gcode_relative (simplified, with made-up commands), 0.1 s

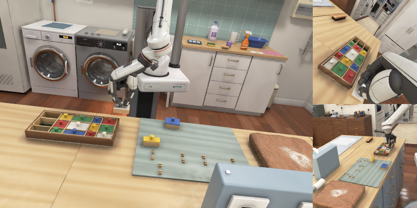R 430 -233 118, 1 2 -100, -23 -97 -2, 4, tips 21 55 176, 33 79 178, 9 81 178, -15 60 80, -31 59 72. Base. Camera 1259 -343 579, -84 26 -48, 23 96 12

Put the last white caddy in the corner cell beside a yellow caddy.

G91 G1 X-2.2 Y-22.8 Z-0.1 A0.0 B0.0 C0.0 S0.0
